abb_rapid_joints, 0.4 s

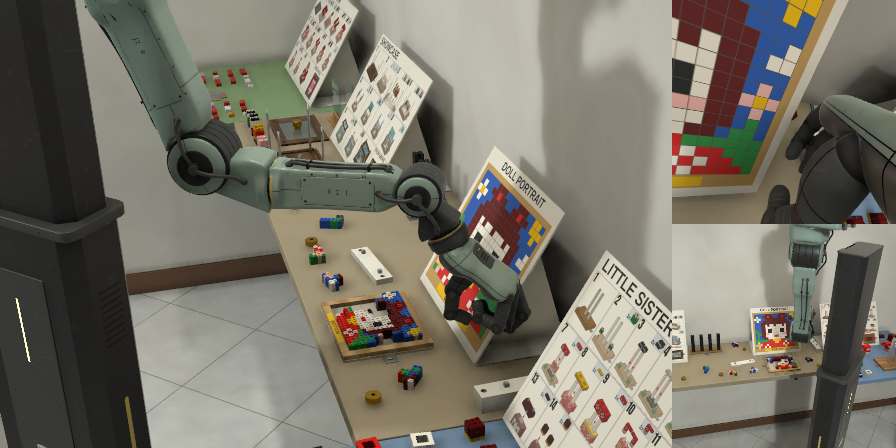R joints 70 13 77 -3 -61 7, 284 -524 74, -3 13 -99, 24 -96 -13, 20, tips 22 29 129, 23 84 130, 8 52 90, -13 48 79. Torso joints 810. Base. Camera -1015 -1132 940, 75 51 -43, 54 -84 -5
MoveAbsJ [69.9,13.1,76.7,-3.0,-60.7,6.7], vmax, fine, tool0;
g_MoveTo 20.3;
Set_thumb [22.0,28.6,128.9];
Set_index [22.5,83.8,130.3];
Set_middle [8.2,52.2,89.5];
Set_ring [-13.5,48.2,79.2];
Set_torso [809.7];
Set_base [0.0,0.0,0.0];

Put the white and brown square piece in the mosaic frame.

MoveAbsJ [73.1,28.0,55.0,6.6,-56.2,-14.4], vmax, fine, tool0;
g_MoveTo 20.6;
Set_thumb [22.1,28.5,128.9];
Set_index [22.4,83.8,130.2];
Set_middle [8.2,52.2,89.6];
Set_ring [-13.4,48.2,78.6];
